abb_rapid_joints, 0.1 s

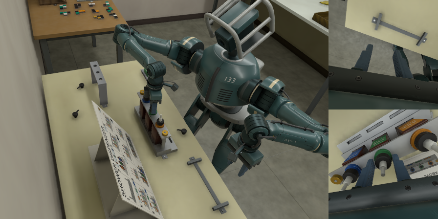R joints 111 49 -96 127 -73 89 -63, 339 -159 158, 0 0 -100, 64 77 0, 39. L joints 118 63 -96 109 109 -104 31, 400 291 231, 0 -1 -100, -30 -95 1, 44. Torso joints 291. Base. Camera 1009 407 995, -58 -43 -69, -67 74 9
T_ROB_R: MoveAbsJ [111.1,48.6,-96.3,127.1,-73.1,89.3,-63.0], vmax, fine, tool0;
T_ROB_R: g_MoveTo 38.8;
T_ROB_L: MoveAbsJ [118.3,62.6,-95.8,109.1,109.0,-103.6,30.9], vmax, fine, tool0;
T_ROB_L: g_MoveTo 43.6;
Set_torso [291.5];
Set_base [0.0,0.0,0.0];

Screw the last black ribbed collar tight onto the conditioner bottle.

T_ROB_R: MoveAbsJ [111.1,48.6,-96.3,127.0,-73.2,89.3,-62.9], vmax, fine, tool0;
T_ROB_R: g_MoveTo 0.0;
Set_base [0.1,0.0,0.0];
